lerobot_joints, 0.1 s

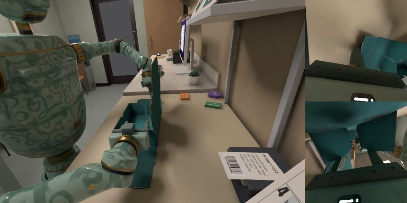R joints 48 50 -57 97 -51 60 -108, 460 -99 75, -1 99 -12, -100 -1 -1, 65. L joints 106 63 -116 112 108 -56 62, 475 252 20, 18 -35 -92, 0 -93 36, 0. Torso joints 302. Base. Camera 590 -532 364, -13 90 -42, 99 11 -9
{"right_j1.pos": 48.3, "right_j2.pos": 50.1, "right_j3.pos": -57.4, "right_j4.pos": 96.7, "right_j5.pos": -51.2, "right_j6.pos": 60.2, "right_j7.pos": -108.4, "right_grip.pos": 59, "left_j1.pos": 105.8, "left_j2.pos": 63.4, "left_j3.pos": -116.1, "left_j4.pos": 112.0, "left_j5.pos": 107.9, "left_j6.pos": -56.2, "left_j7.pos": 61.6, "left_grip.pos": 0, "t1.pos": 302.1, "forward.pos": 0.0, "left.pos": 0.0, "turn_left.pos": 0.0}

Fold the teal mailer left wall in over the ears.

{"right_j1.pos": 47.9, "right_j2.pos": 49.7, "right_j3.pos": -57.9, "right_j4.pos": 95.3, "right_j5.pos": -51.5, "right_j6.pos": 60.7, "right_j7.pos": -108.9, "right_grip.pos": 59, "left_j1.pos": 106.7, "left_j2.pos": 63.5, "left_j3.pos": -116.4, "left_j4.pos": 114.2, "left_j5.pos": 106.5, "left_j6.pos": -51.1, "left_j7.pos": 62.7, "left_grip.pos": 0, "t1.pos": 302.0, "forward.pos": 0.0, "left.pos": 0.2, "turn_left.pos": 0.0}
